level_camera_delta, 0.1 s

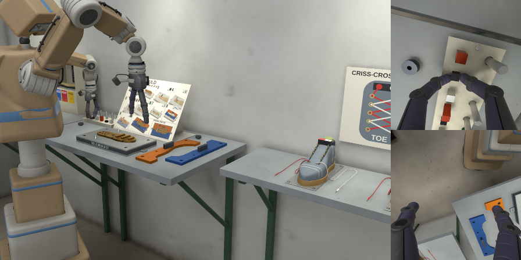R -197 338 1362, 0 100 0, -47 0 88, 126, tips 0 -74 146, 0 74 147. L -579 557 2215, 1 100 1, 39 -1 92, 13, tips 0 14 147, 0 -16 147. Base. Camera 593, 0 28 96, 100 0 0

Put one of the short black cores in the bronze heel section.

R500500500 L499502499500500500487t500486493i500520491 B500500500
